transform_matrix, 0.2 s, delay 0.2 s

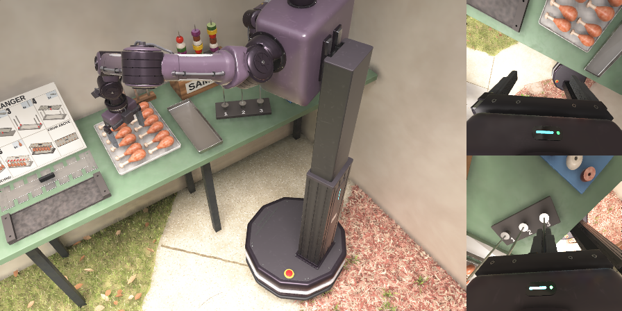R 328 -175 155, 0 0 -100, -94 -35 0, 5. L 452 431 292, 0 0 -100, 0 -100 0, 110. Base. Camera -452 927 1245, 43 -49 -76, -80 -60 -7
right matrix: 0.348 -0.937 -0.001 0.328 -0.937 -0.348 0.000 -0.175 0.000 0.001 -1.000 0.155; gripper: 0.005
left matrix: 1.000 0.000 -0.002 0.452 0.000 -1.000 -0.002 0.431 -0.002 0.002 -1.000 0.292; gripper: 0.110
base: 0.000 0.000 0.000

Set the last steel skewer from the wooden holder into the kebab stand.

right matrix: -0.507 -0.862 -0.002 0.329 -0.862 0.507 -0.003 -0.176 0.004 0.001 -1.000 0.156; gripper: 0.000
